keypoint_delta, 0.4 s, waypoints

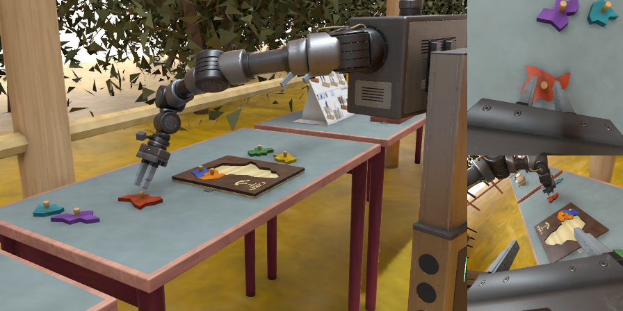R 220 232 1906, -63 47 -62, -60 22 77, 110. L -301 494 1525, -39 85 -35, -66 1 75, 32. Base. Camera 558, -1 26 97, 100 2 0

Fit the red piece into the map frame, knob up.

R501500500 L500529501500500500500500500
